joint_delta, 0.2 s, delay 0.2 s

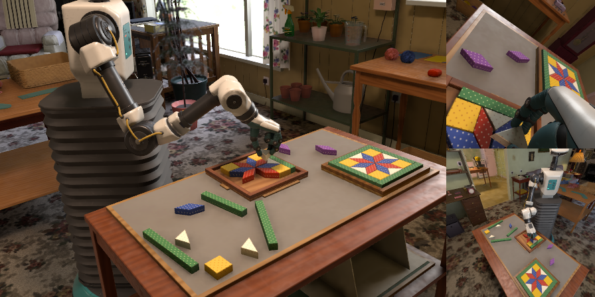R joints 22 11 106 25 -89 -17, 526 -242 93, 1 -1 -100, 91 41 0, 20, tips 15 29 124, 24 64 125, 6 64 125, -10 42 56, -22 42 51. Torso joints 321. Base. Camera 486 -1479 656, -7 91 -41, 100 5 -5

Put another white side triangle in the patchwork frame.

R354714611735576499485t501511497i499494498m500494498r500500500l500500500 B500500500
